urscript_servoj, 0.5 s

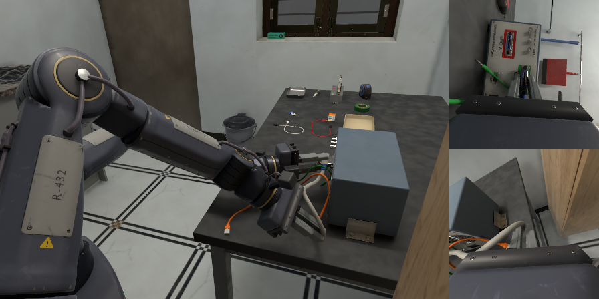R joints -67 69 -52 95 -35 33 128, 557 -69 870, 59 -51 -63, -79 -54 -30, 8. L joints 37 80 59 89 -24 -36 27, 722 97 904, 94 -34 0, 0 0 100, 17. Torso joints 447. Camera 196 -403 1320, 39 79 -47, 88 -46 -5
servoj([-1.1671, 1.2103, -0.9008, 1.6618, -0.6045, 0.5816, 2.2287]) # right
rq_move(237) # right
servoj([0.6401, 1.3964, 1.0315, 1.5619, -0.4263, -0.6220, 0.4648]) # left
rq_move(216) # left
set_torso([0.447])

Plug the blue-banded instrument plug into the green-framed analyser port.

servoj([-1.1588, 1.2099, -0.8983, 1.6573, -0.6043, 0.5797, 2.2228]) # right
rq_move(255) # right
servoj([0.5897, 1.4181, 1.0286, 1.5014, -0.4197, -0.6105, 0.4639]) # left
rq_move(255) # left
